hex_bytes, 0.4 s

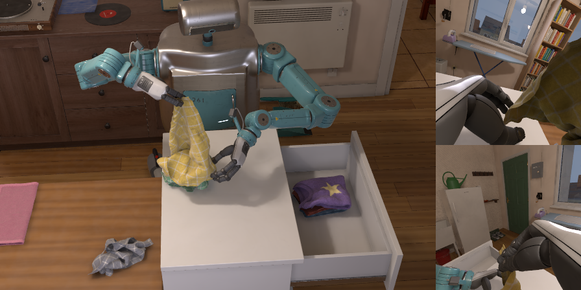R -128 1025 1423, 68 66 31, 50 -11 -86, 0, tips 13 42 126, 21 49 125, 4 52 126. L -38 1276 1382, -85 47 -22, -25 0 97, 37, tips 15 -21 124, 21 -72 125, 4 -73 125. Base. Camera 1600, -1 65 76, 100 2 0

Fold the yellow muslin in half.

800800800800800800FF18008008008008008008008008008008008008008008009F0800800800800800800800800800800800800
